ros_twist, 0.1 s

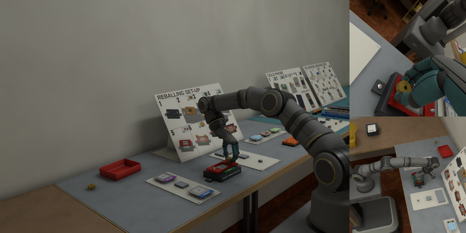R 480 -99 50, 0 0 -100, -98 19 0, 18, tips 13 24 104, 18 55 105, 4 55 105. Base. Camera -229 838 487, 71 -67 -23, -69 -72 -5

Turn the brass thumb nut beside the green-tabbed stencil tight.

twist: {linear: {x: 0.003, y: 0.000, z: 0.004}, angular: {x: 0.00, y: 0.00, z: -1.06}}
gripper: {position: 0.003}
thumb: {thumb_x: 0.000, thumb_y: 0.000, thumb_z: 0.000}
index: {index_x: 0.000, index_y: 0.000, index_z: 0.000}
middle: {middle_x: 0.000, middle_y: 0.000, middle_z: 0.000}
cmd_vel: {linear: {x: 0.000, y: 0.000}, angular: {z: 0.00}}
